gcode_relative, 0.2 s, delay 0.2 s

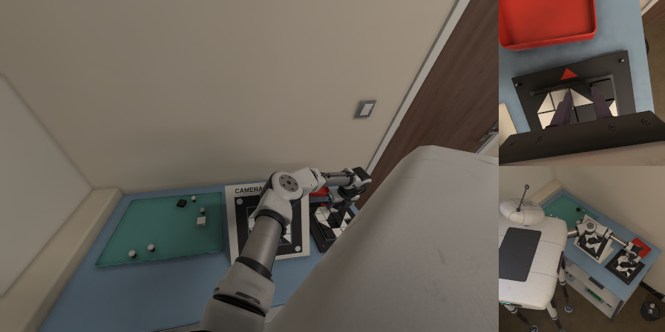R 367 -684 44, 17 -12 -98, -56 -83 0, 35. Base. Head -40 37. Camera 236 -56 663, 61 -52 -60, -65 -76 0

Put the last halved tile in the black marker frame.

G91 G1 X0.0 Y0.0 Z0.0 A0.0 B0.0 C0.0 S46.5
